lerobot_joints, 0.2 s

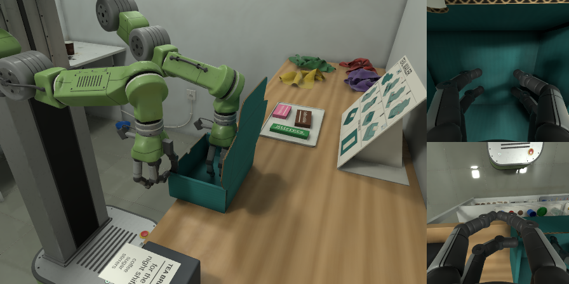R joints -5 -27 68 59 44 -124 -40, 445 -164 862, 0 1 -100, 3 100 1, 0, tips 19 -8 146, 18 5 146, -18 55 149, -18 24 121. L joints -20 13 41 33 33 -105 -40, 549 26 818, 1 -1 -100, 5 100 -1, 54, tips 18 34 147, 18 -36 147, -18 -34 147, -18 33 147. Torso joints 764. Base. Camera 783 -632 1317, -32 80 -51, 92 39 2
{"right_j1.pos": -4.7, "right_j2.pos": -26.8, "right_j3.pos": 67.7, "right_j4.pos": 58.6, "right_j5.pos": 43.8, "right_j6.pos": -123.8, "right_j7.pos": -40.4, "right_grip.pos": 0, "right_thumb_x.pos": 18.5, "right_thumb_y.pos": -8.0, "right_thumb_z.pos": 145.9, "right_index_x.pos": 18.4, "right_index_y.pos": 4.8, "right_index_z.pos": 146.0, "right_middle_x.pos": -18.4, "right_middle_y.pos": 55.0, "right_middle_z.pos": 148.8, "right_ring_x.pos": -18.4, "right_ring_y.pos": 24.3, "right_ring_z.pos": 120.6, "left_j1.pos": -20.0, "left_j2.pos": 13.2, "left_j3.pos": 40.9, "left_j4.pos": 33.4, "left_j5.pos": 33.4, "left_j6.pos": -105.0, "left_j7.pos": -39.8, "left_grip.pos": 43, "left_thumb_x.pos": 18.5, "left_thumb_y.pos": 34.3, "left_thumb_z.pos": 146.8, "left_index_x.pos": 18.4, "left_index_y.pos": -35.6, "left_index_z.pos": 146.9, "left_middle_x.pos": -18.4, "left_middle_y.pos": -34.0, "left_middle_z.pos": 146.9, "left_ring_x.pos": -18.4, "left_ring_y.pos": 32.8, "left_ring_z.pos": 146.7, "t1.pos": 764.5, "forward.pos": 0.0, "left.pos": 0.0, "turn_left.pos": 0.0}

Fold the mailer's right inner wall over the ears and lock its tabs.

{"right_j1.pos": -3.7, "right_j2.pos": -26.9, "right_j3.pos": 68.1, "right_j4.pos": 58.6, "right_j5.pos": 43.9, "right_j6.pos": -124.6, "right_j7.pos": -40.8, "right_grip.pos": 0, "right_thumb_x.pos": 18.5, "right_thumb_y.pos": -5.8, "right_thumb_z.pos": 145.0, "right_index_x.pos": 18.4, "right_index_y.pos": 1.7, "right_index_z.pos": 144.0, "right_middle_x.pos": -18.4, "right_middle_y.pos": 22.8, "right_middle_z.pos": 147.2, "right_ring_x.pos": -18.4, "right_ring_y.pos": 24.5, "right_ring_z.pos": 120.3, "left_j1.pos": -19.9, "left_j2.pos": 14.0, "left_j3.pos": 38.0, "left_j4.pos": 32.7, "left_j5.pos": 31.7, "left_j6.pos": -102.1, "left_j7.pos": -41.1, "left_grip.pos": 45, "left_thumb_x.pos": 18.4, "left_thumb_y.pos": 35.0, "left_thumb_z.pos": 146.6, "left_index_x.pos": 18.4, "left_index_y.pos": -36.1, "left_index_z.pos": 148.9, "left_middle_x.pos": -18.4, "left_middle_y.pos": -33.9, "left_middle_z.pos": 147.0, "left_ring_x.pos": -18.4, "left_ring_y.pos": 41.3, "left_ring_z.pos": 148.7, "t1.pos": 763.3, "forward.pos": 0.0, "left.pos": -0.1, "turn_left.pos": 0.0}
